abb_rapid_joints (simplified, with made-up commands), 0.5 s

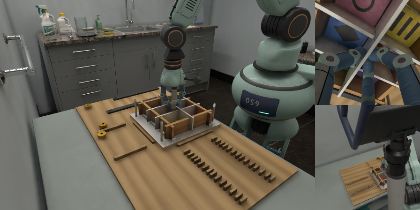R joints 29 32 116 8 28 -22, 360 -213 85, -3 3 -100, 97 -26 -3, 2, tips 0 -11 147, 6 5 146, -6 6 146. Torso joints 291. Base. Camera 900 217 446, -64 -61 -46, -69 73 -1
MoveAbsJ [29.5,32.0,116.2,8.1,28.3,-21.6], v10, fine, tool0;
g_MoveTo 1.9;
Set_thumb [0.0,-10.6,146.5];
Set_index [5.7,5.4,145.7];
Set_middle [-6.3,5.5,145.7];
Set_torso [291.3];
Set_base [0.0,0.0,0.0];

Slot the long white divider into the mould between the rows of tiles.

MoveAbsJ [29.3,33.6,115.3,7.3,28.1,-20.8], v20, fine, tool0;
g_MoveTo 0.0;
Set_thumb [0.0,0.3,140.8];
Set_index [-4.7,-3.3,138.1];
Set_middle [5.3,-2.6,137.8];
Set_base [-0.1,-0.1,0.0];
